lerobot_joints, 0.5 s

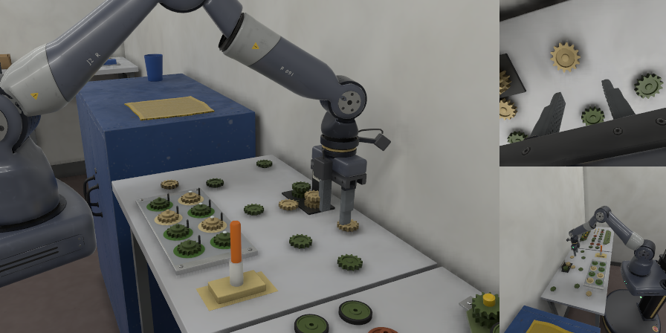R joints 31 61 60 0 59 -18, 554 -295 855, -1 1 -100, -22 -98 0, 54. Torso joints 524. Base. Camera -113 -849 1275, 59 72 -36, 77 -64 -1
{"j1.pos": 30.9, "j2.pos": 61.5, "j3.pos": 59.8, "j4.pos": 0.1, "j5.pos": 59.3, "j6.pos": -18.3, "grip.pos": 49, "t1.pos": 523.6, "forward.pos": 0.0, "left.pos": 0.0, "turn_left.pos": 0.0}

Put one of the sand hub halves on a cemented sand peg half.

{"j1.pos": 28.4, "j2.pos": 68.7, "j3.pos": 48.5, "j4.pos": 0.0, "j5.pos": 62.8, "j6.pos": -16.4, "grip.pos": 49, "t1.pos": 523.6, "forward.pos": 0.0, "left.pos": -0.1, "turn_left.pos": 0.0}
